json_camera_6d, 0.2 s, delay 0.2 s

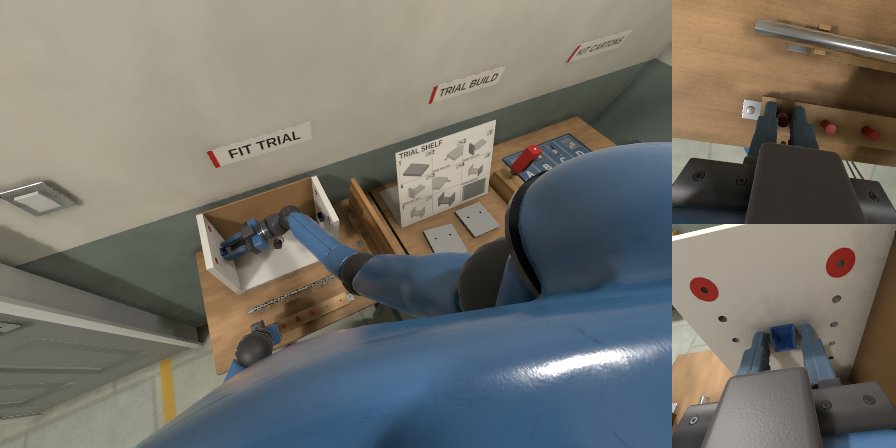R -336 83 805, -89 46 3, -40 -80 45, 36. L -214 332 798, -13 20 97, 92 -35 20, 17. Base. Camera 891, 0 -50 -87
{"right": {"position": [-0.336, 0.083, 0.805], "rotation": [-0.233, -0.391, -0.890, -0.400, -0.796, 0.454], "gripper": 0.036}, "left": {"position": [-0.214, 0.332, 0.798], "rotation": [-0.374, -0.918, 0.133, 0.918, -0.345, 0.196], "gripper": 0.017}, "base": [0.000, 0.000, 0.000]}

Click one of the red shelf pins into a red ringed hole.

{"right": {"position": [-0.336, 0.082, 0.805], "rotation": [-0.235, -0.389, -0.891, -0.401, -0.796, 0.454], "gripper": 0.036}, "left": {"position": [-0.214, 0.332, 0.798], "rotation": [-0.374, -0.918, 0.133, 0.918, -0.345, 0.197], "gripper": 0.000}, "base": [0.000, 0.000, 0.000]}
